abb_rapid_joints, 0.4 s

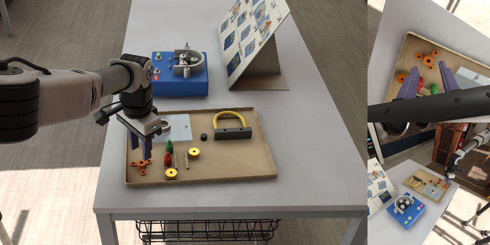R joints 69 105 -109 131 -91 66 31, 592 -45 63, -1 1 -100, -49 87 1, 38. Torso joints 594. Base. Camera 534 -769 750, 17 75 -64, 98 -22 0
MoveAbsJ [68.5,104.5,-109.2,131.0,-90.6,65.9,30.6], vmax, fine, tool0;
g_MoveTo 38.3;
Set_torso [593.7];
Set_base [0.0,0.0,0.0];

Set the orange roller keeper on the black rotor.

MoveAbsJ [67.6,102.8,-112.0,130.3,-93.7,64.8,31.5], vmax, fine, tool0;
Set_base [-0.2,-0.2,0.0];
